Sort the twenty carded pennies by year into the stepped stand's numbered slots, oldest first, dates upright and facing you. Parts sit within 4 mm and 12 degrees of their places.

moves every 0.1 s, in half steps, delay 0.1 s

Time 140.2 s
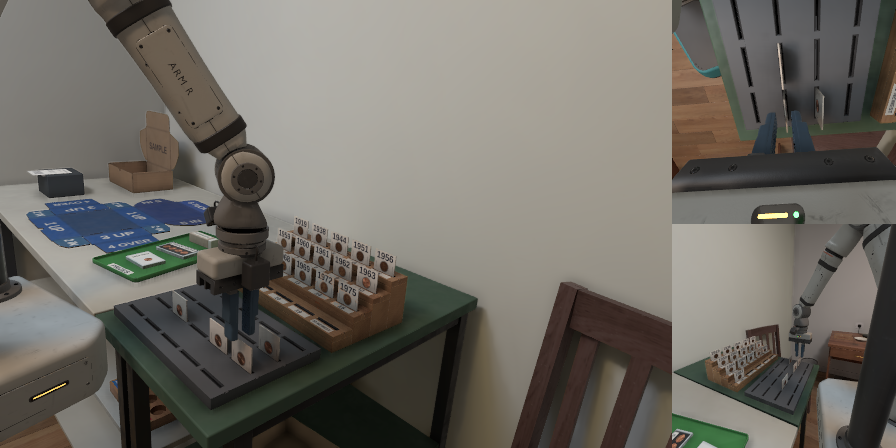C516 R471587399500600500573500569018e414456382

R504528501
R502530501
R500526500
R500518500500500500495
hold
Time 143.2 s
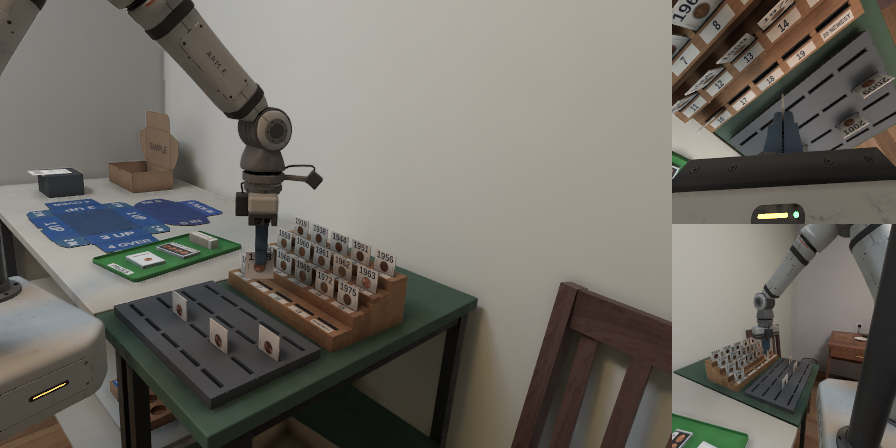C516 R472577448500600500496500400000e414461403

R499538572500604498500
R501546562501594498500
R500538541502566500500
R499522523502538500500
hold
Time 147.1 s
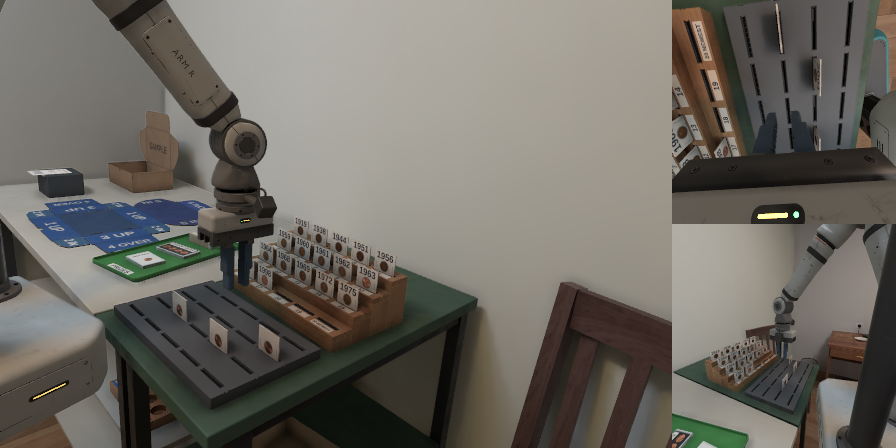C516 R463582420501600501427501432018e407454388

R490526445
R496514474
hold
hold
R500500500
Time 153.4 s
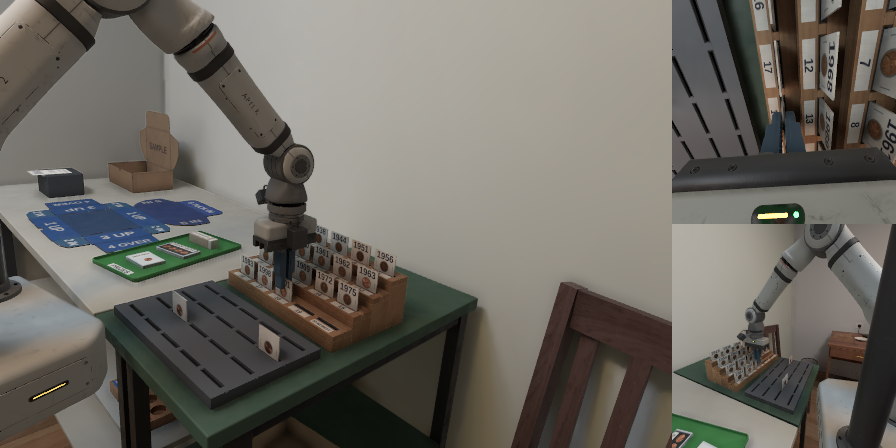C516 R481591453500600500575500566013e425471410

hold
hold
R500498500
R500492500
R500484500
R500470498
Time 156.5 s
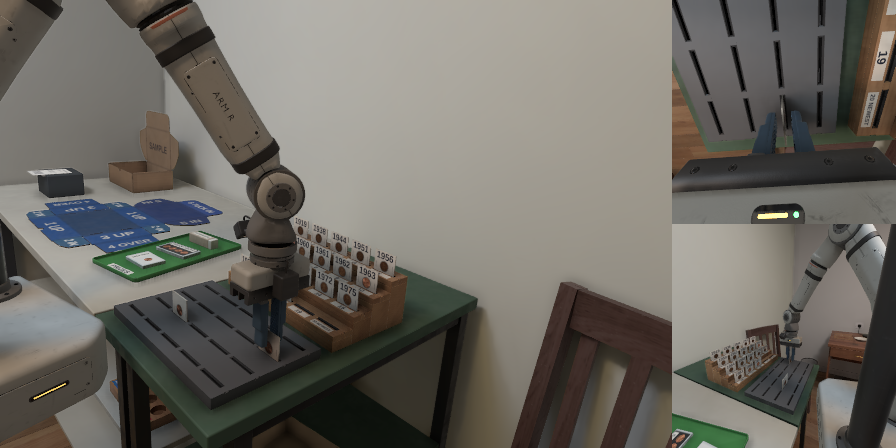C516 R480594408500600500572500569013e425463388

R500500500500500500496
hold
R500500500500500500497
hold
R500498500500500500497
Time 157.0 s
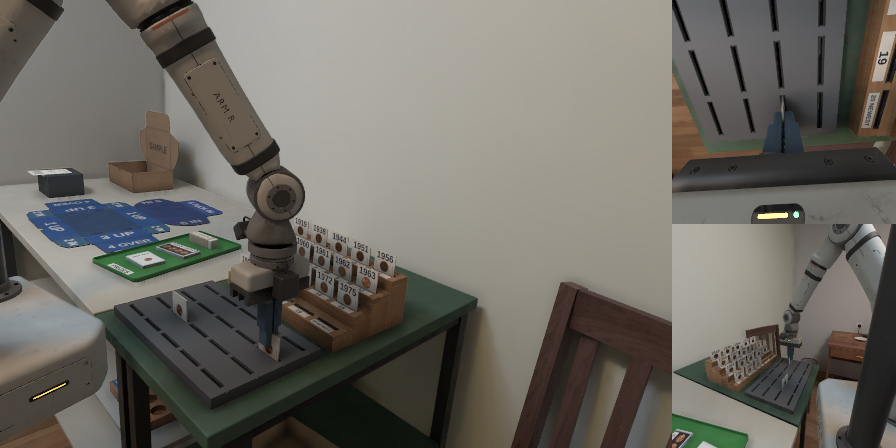C516 R480594408500600500572500569001e425463388

hold
hold
hold
R500494500
R500484500
R500468502500508500500
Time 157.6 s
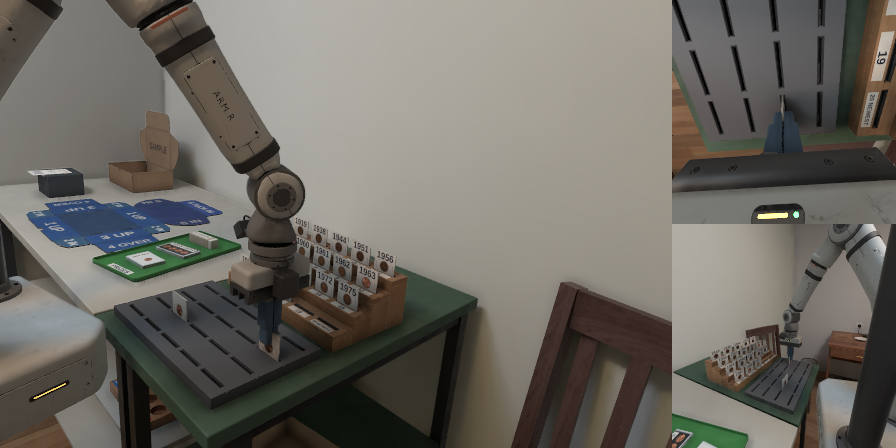C516 R480593408500600500572500569000e424462388

R501460506500520500500
R506468517500548500500
R511482526500576500500
R513494534498596500500
R514498538498606499500
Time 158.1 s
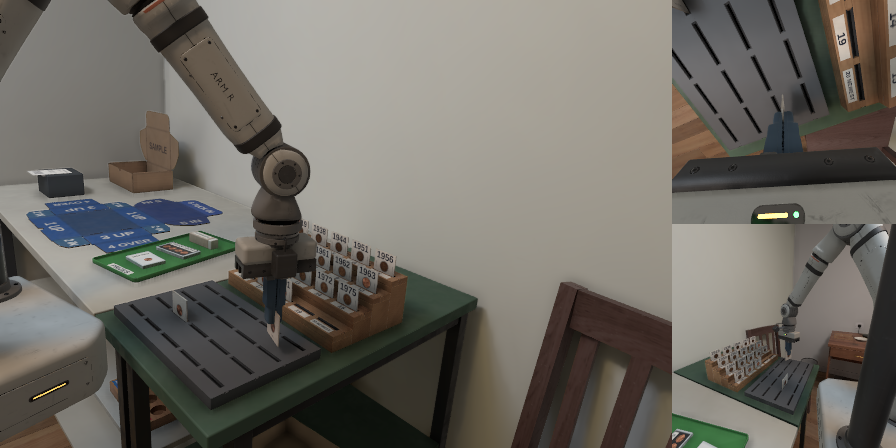C516 R482586413500600500596500527000e421461389

R514500540500612498500
R514500540500614500500
R514500540500614500500
R514500540500614500500
R516500541500612498500
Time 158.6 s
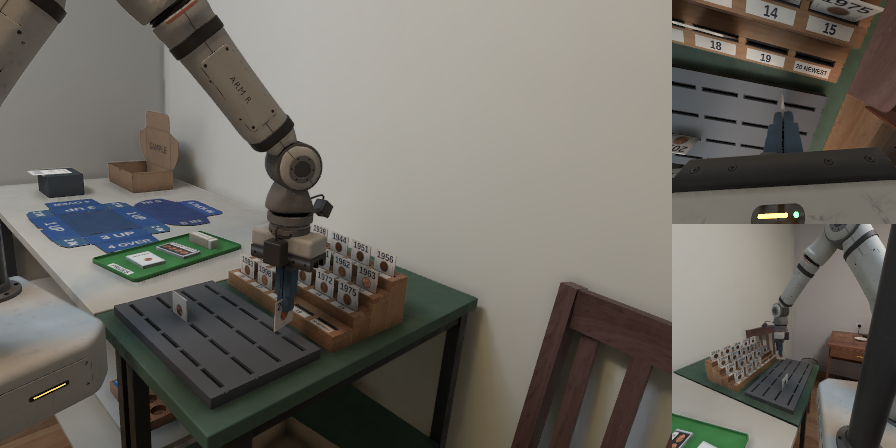C516 R486586423500600500575500434000e424463394

R516500539500612500500
R515500542500612500500
R514498540500614498500
R514500540500614498500
R514500540501612498500
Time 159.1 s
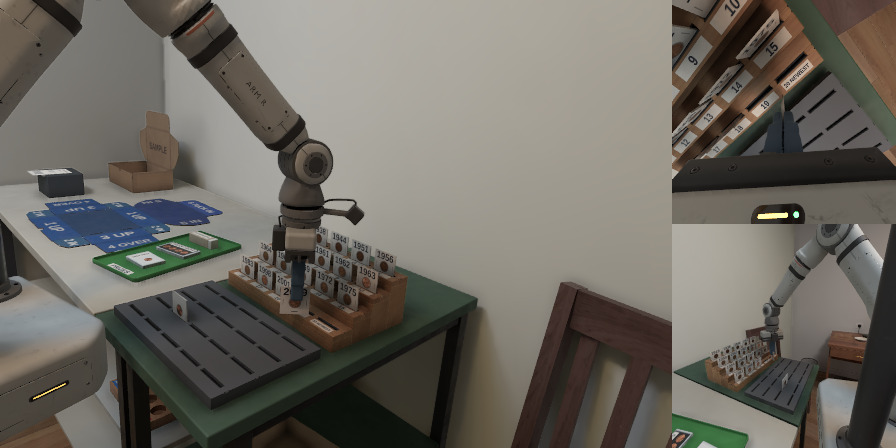C516 R490586433500600499487499401000e427467399

R515500535502606500500
R512500530500594500500
R507500521500566500500
R503500512500536500500
R501498504500516500500
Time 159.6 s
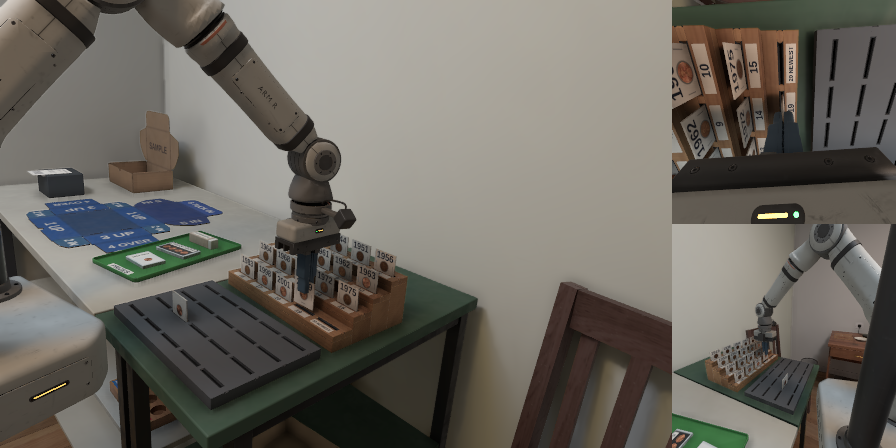C516 R492587440500600500427500432000e429470403

hold
hold
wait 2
R502504500
R504510499
R502516500
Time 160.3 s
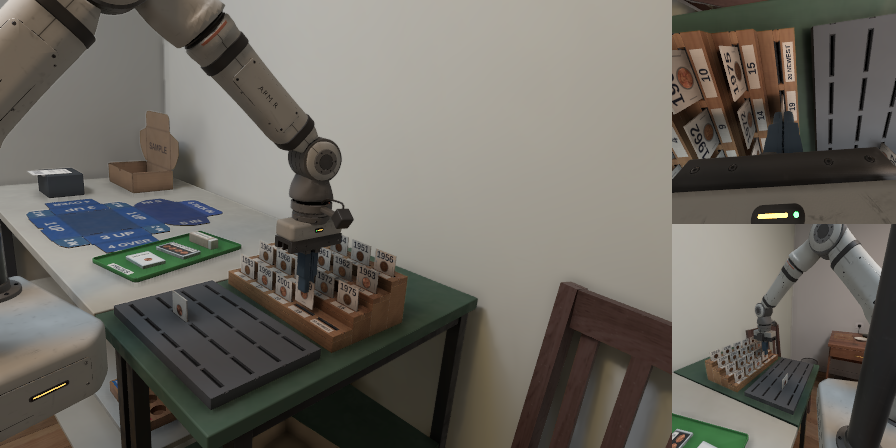C516 R492587440500600500425500434000e430470403

R500516500
R500516500
R500514500
R500510500
R500506500
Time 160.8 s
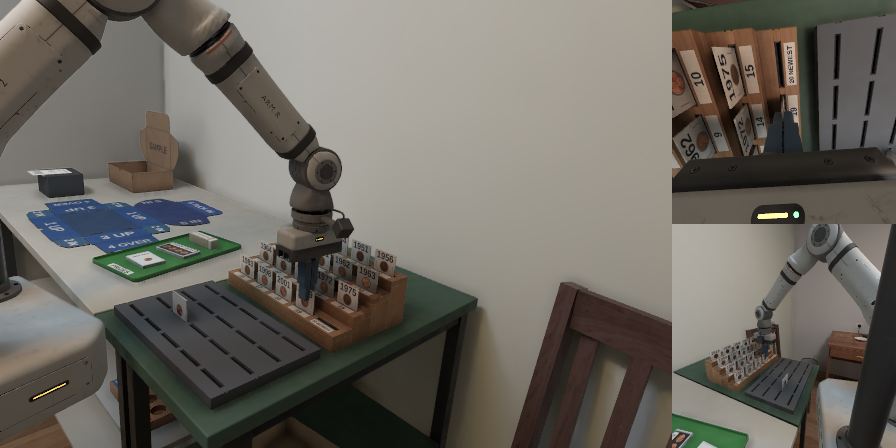C516 R493591440500600500425500434000e431472404

hold
hold
hold
R500500498500500500517
hold
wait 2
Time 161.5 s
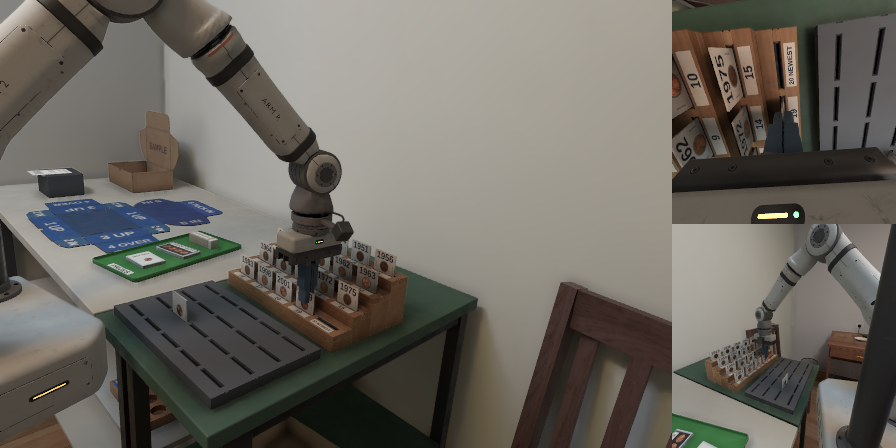C516 R493591440500600500425500434007e431472404

hold
hold
R500494500
R500488500
R496472501
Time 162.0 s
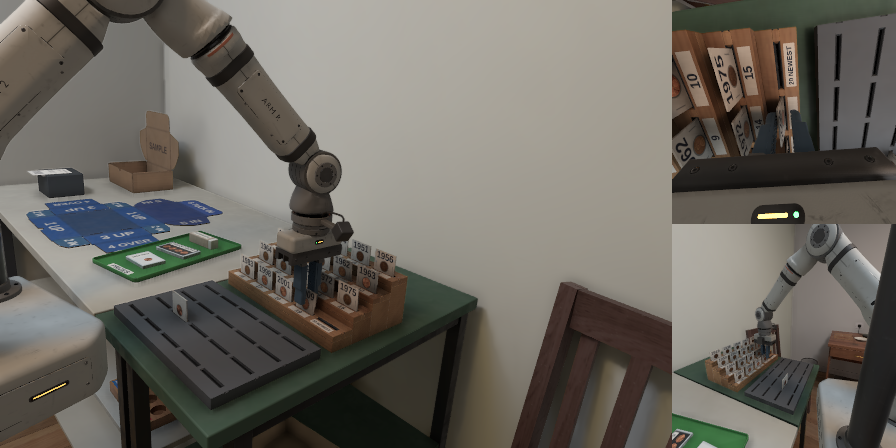C516 R493591440500600500425500434017e431471404

R487452499
R462444495
R429452489500498500500
R398470486
R376486483500496500500
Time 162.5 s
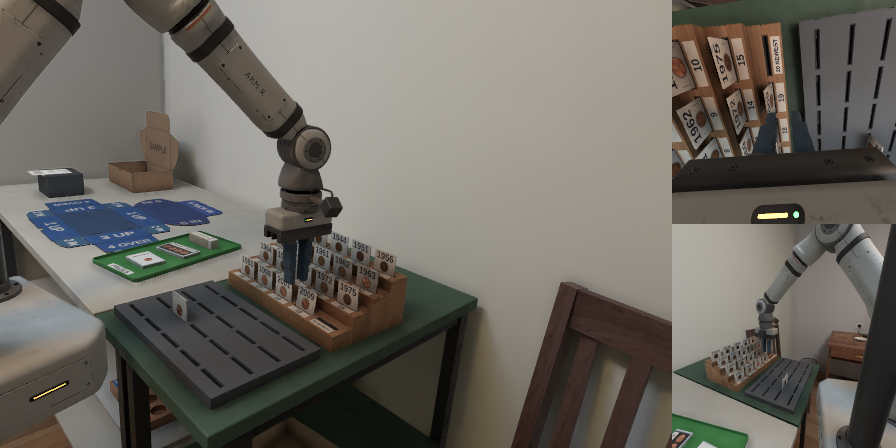C516 R483580439500600500426500433017e419462399

R365500480
R363510479500498500500
R371520480500498500500
R385532483
R412536487500498502500
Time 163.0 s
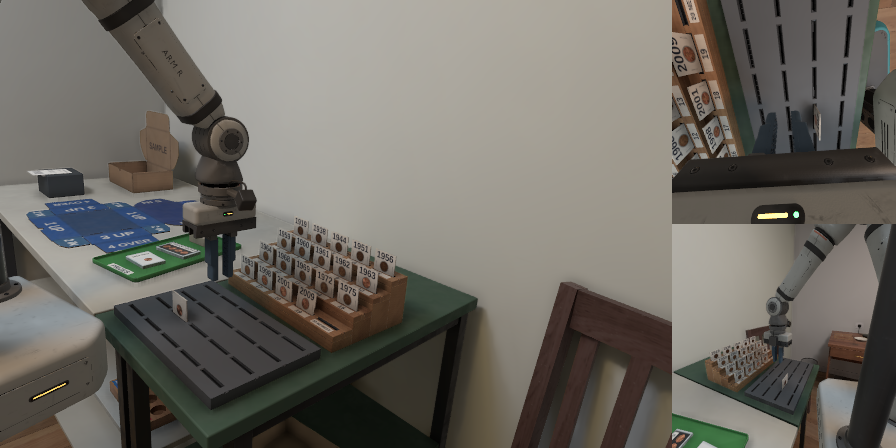C516 R450582434501600500427501432017e400453393

R447528493
R477514498
R492504500
hold
R500500500
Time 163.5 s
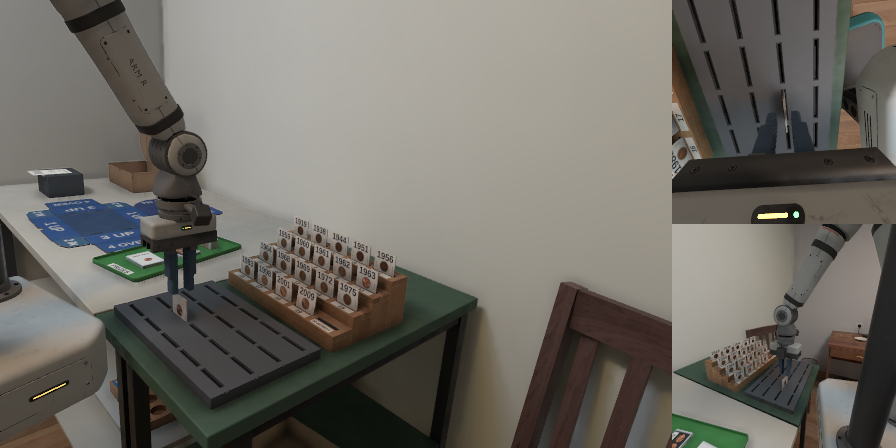C516 R439587433500600500428500431017e399453394

hold
R500506500
R500514500
R500524500500498500500
R500530498
R500528498
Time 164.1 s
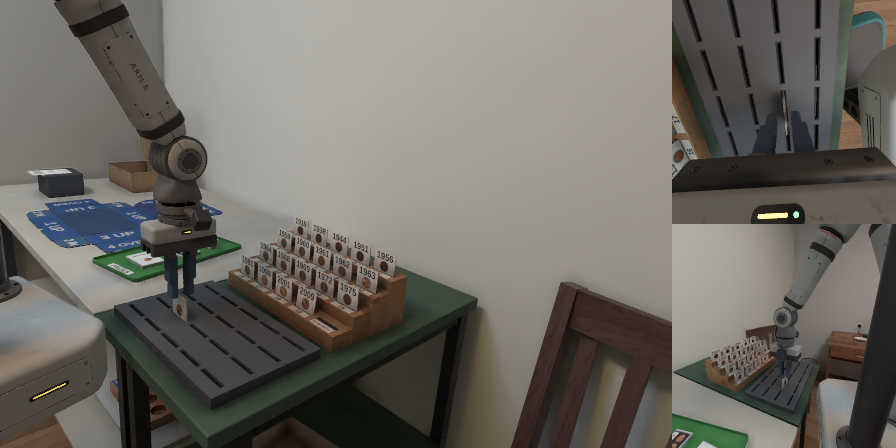C516 R440590433500600500428500431017e402455396

R500522500
R500512500500500500495
hold
R500500500
R500500500500500500496
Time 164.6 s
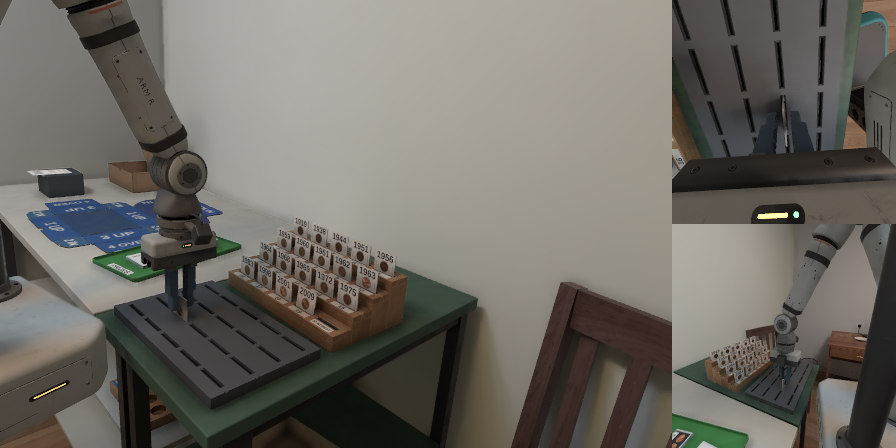C516 R439594432500600500428500430012e404456398

hold
R500500500500500500497
hold
hold
R500494500
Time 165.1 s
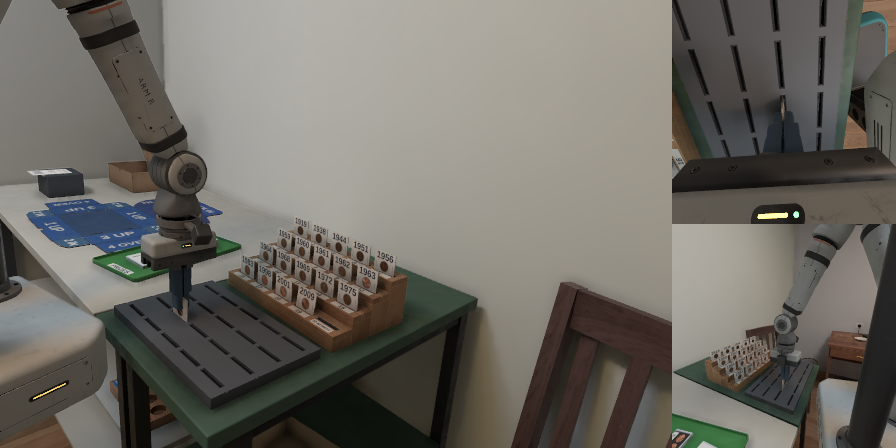C516 R439594433500600500428500430001e404456398

R500486500
R504470501500496500500
R510448500500488500500
R529432499500468500500
R553428497500440500500
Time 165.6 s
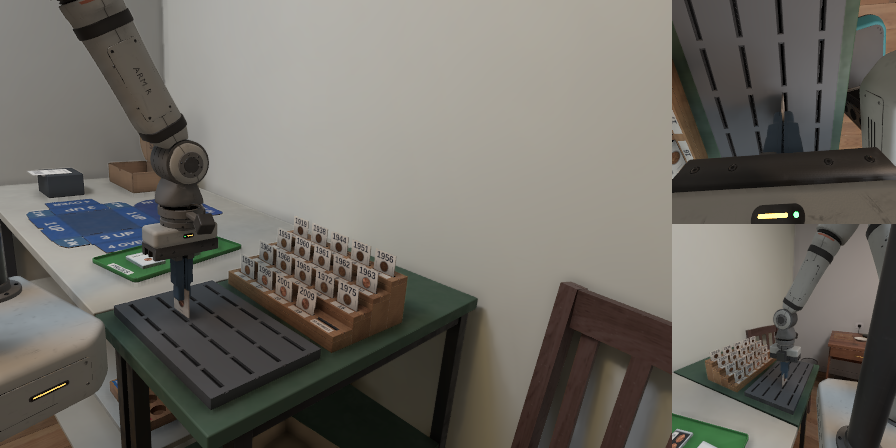C516 R441586433500600500432500426001e399453393

R577444495500416500500
R596468495500400500500
R604486495498392500500
R606496494498390500500
R606500494500388500500
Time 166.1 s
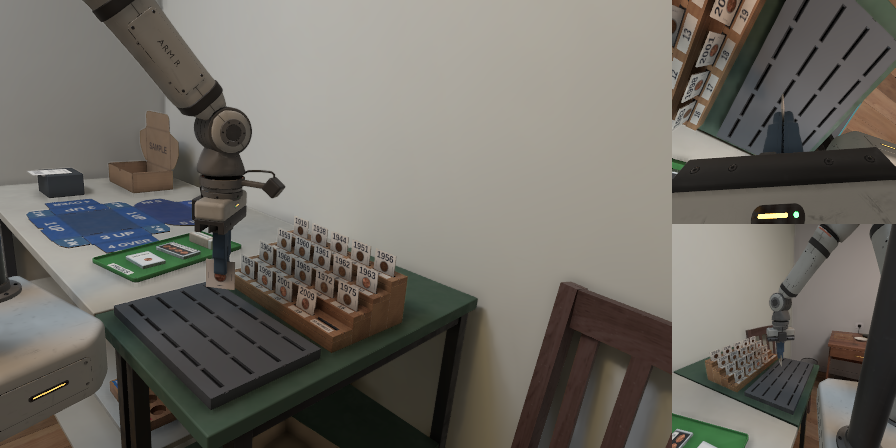C516 R463576431500600500506500400001e407455392

R606500494500388500500
R606500494500390500500
R606500494500390500500
R600500496500390500500
R590500496500390500500
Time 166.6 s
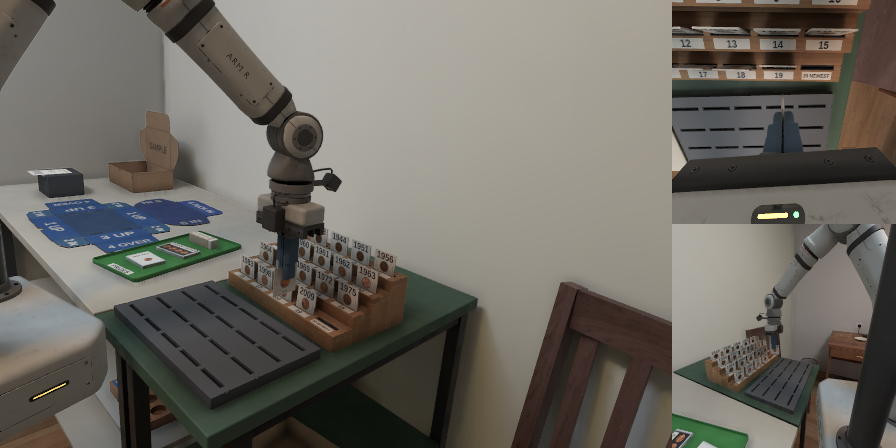C516 R490576430499600500586501448001e424464395

R567506498502390500500
R541516498502388500500
R518530498501392498500
R506544500500402498500
R502544500500422500500
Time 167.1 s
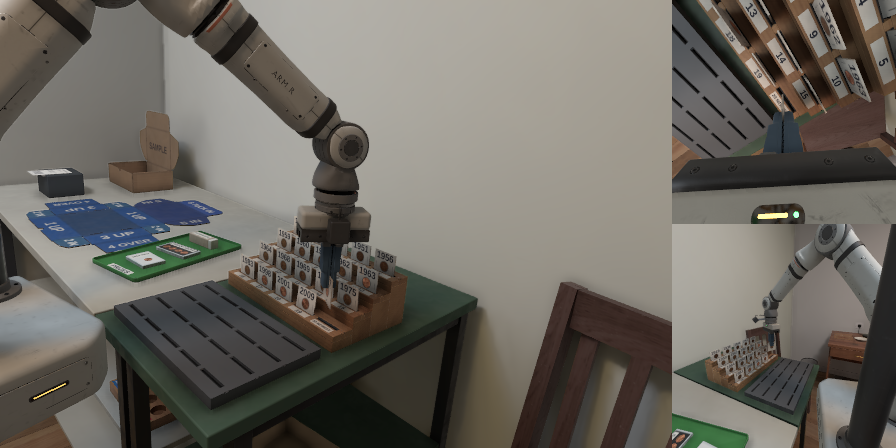C516 R502581429500600500592500540001e432470397

R500530500500450500500
R500514500500476500500
R498504500500492500500
hold
hold
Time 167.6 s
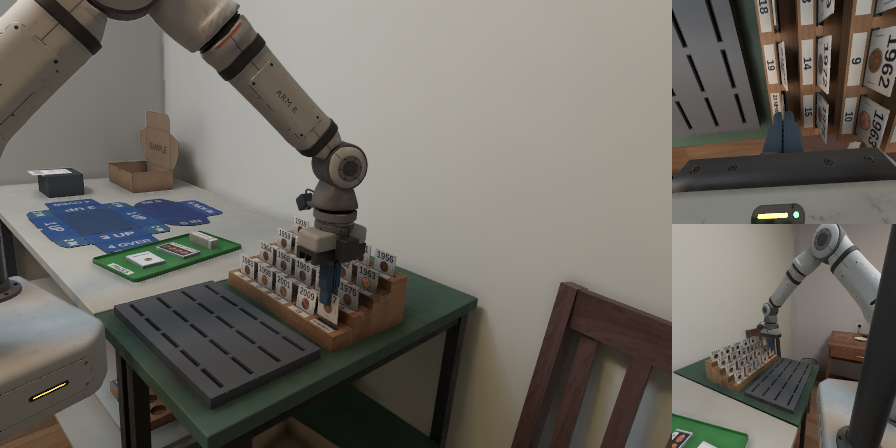C516 R502587429500600500575500567001e434472398

hold
hold
R500504500
R500510500
R500516500
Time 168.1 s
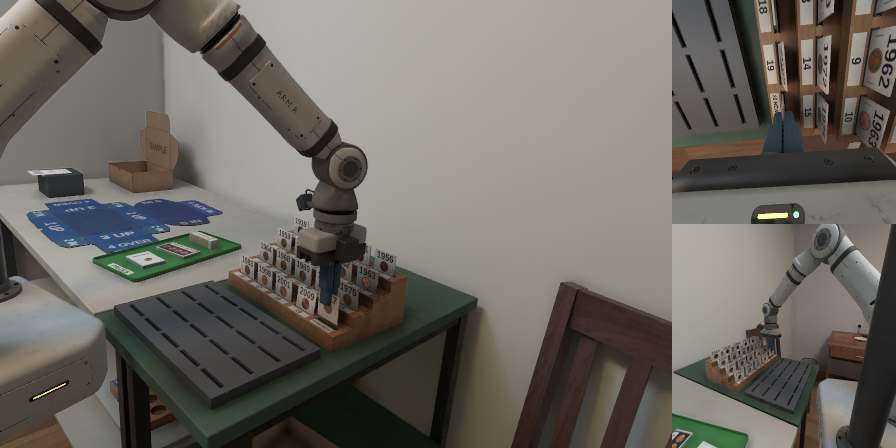C516 R502587429500600500575500566001e435472398

R500518500
R500516500
R500514500
R500510500
R500506500
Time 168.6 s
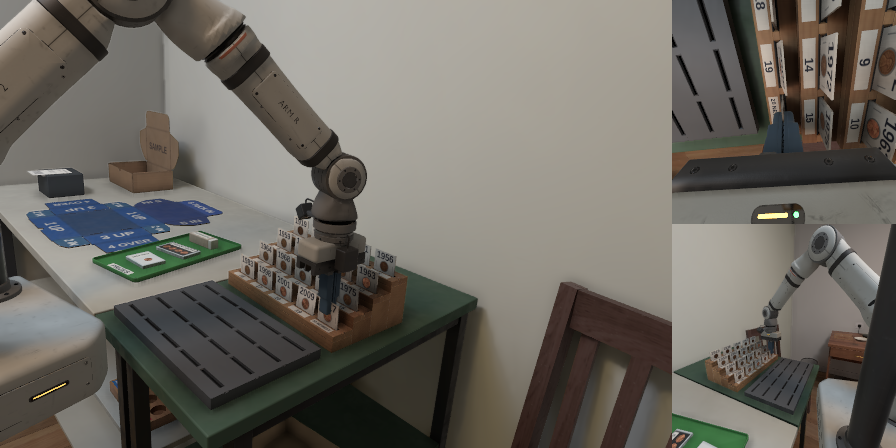C516 R502591429500600500575500566001e436474399

hold
hold
hold
R500500500500500500517
hold
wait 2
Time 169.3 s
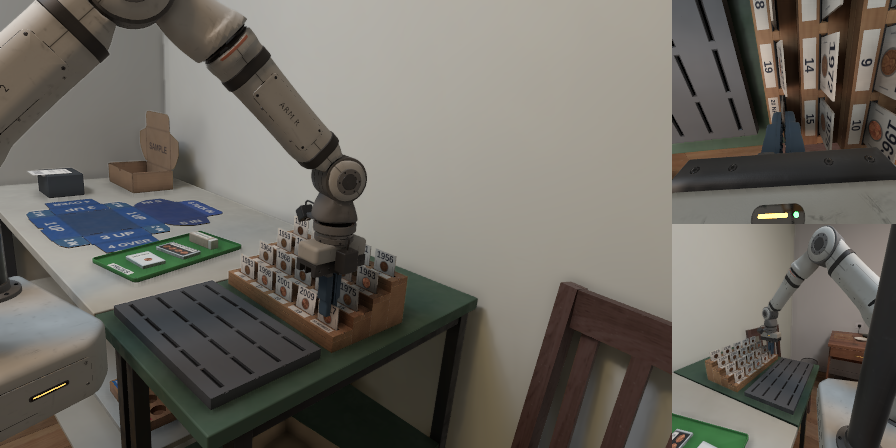C516 R502592429500600500575500566013e436474399

hold
hold
R500490500
R500476500
R500444500
R498408500
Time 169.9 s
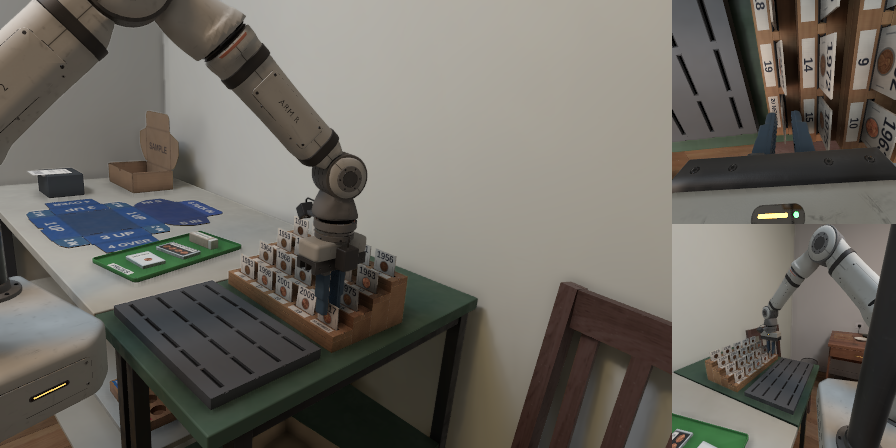C516 R502588429500600500575500566018e434472398

R496378501501504498500
R493368504501510496500
R484368512506526490500
R473370523512548483500
R458390529521568478500
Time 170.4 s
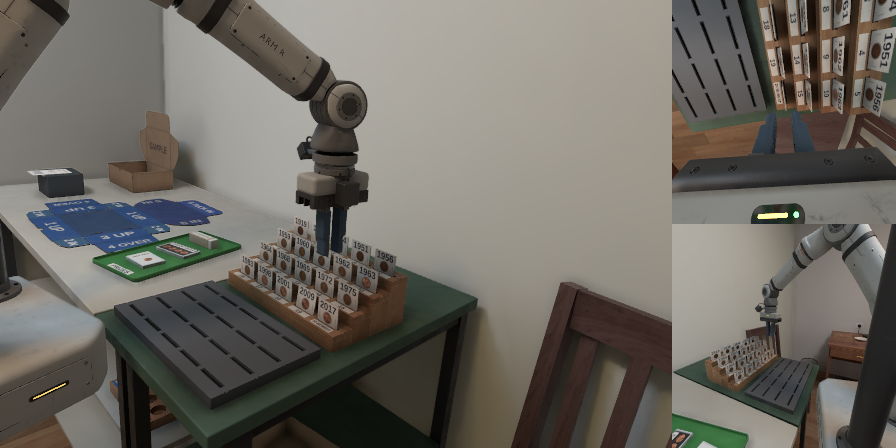C516 R500558431505600503583494556018e417459391

R449424533528580479500
R447462534536584481500
R445484534541584484500
R442494531548584486500
R441496529553582491500
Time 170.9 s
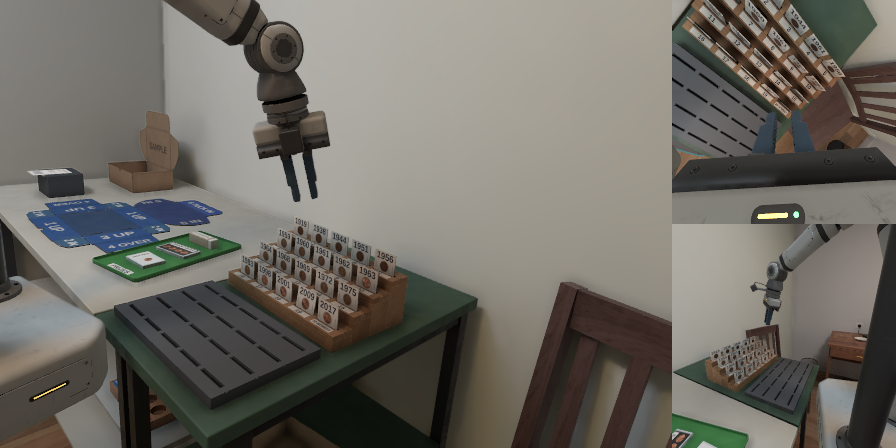C516 R487543439530594519595473485018e394450383

R442496525557574496500
R443496518558566500500
R456498513548552502500
R471498507532532502500
R488498503515514502500
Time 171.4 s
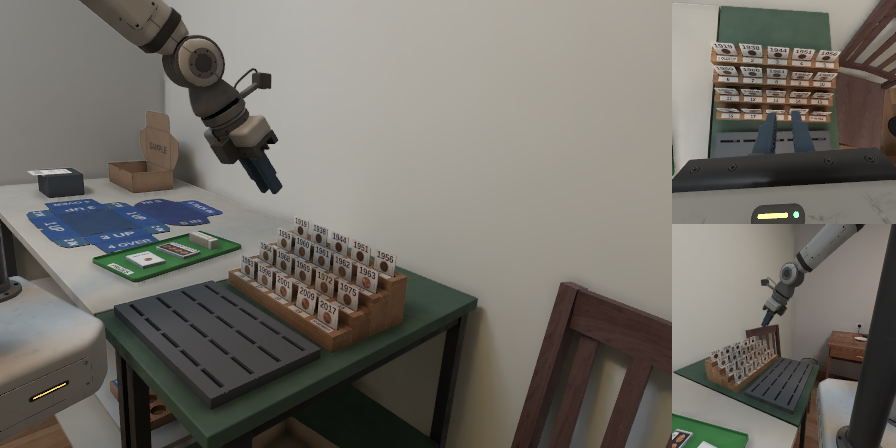C516 R474542444548580536568492427018e381447375

R496500501
hold
R500500502500500500500
hold
hold
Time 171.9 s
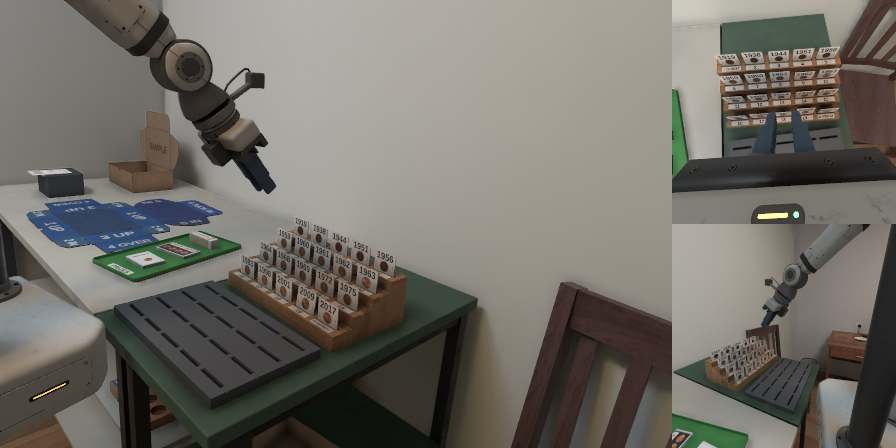C516 R473542445549579538566495425018e380447374

hold
hold
hold
hold
hold
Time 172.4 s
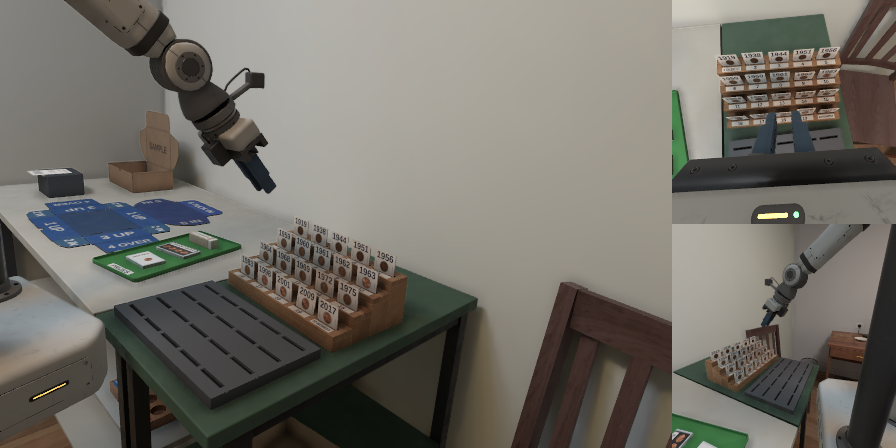C516 R473542445549579538566495425018e380447374

hold
hold
hold
hold
hold
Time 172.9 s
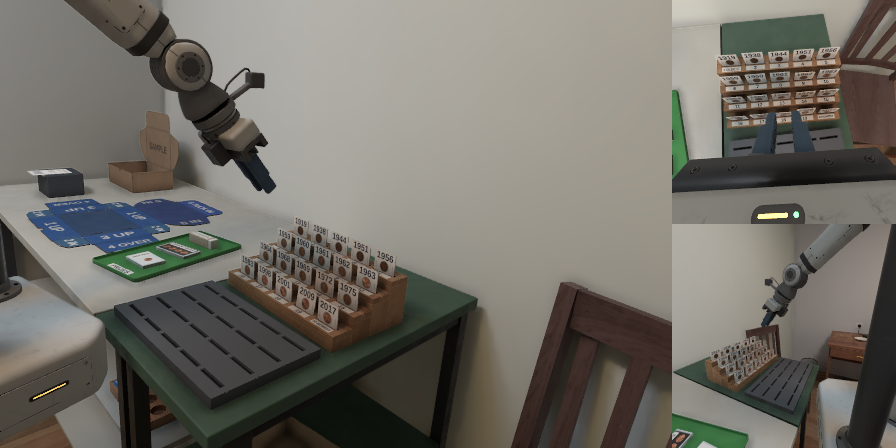C516 R473542445549579538566495425018e380447374

done
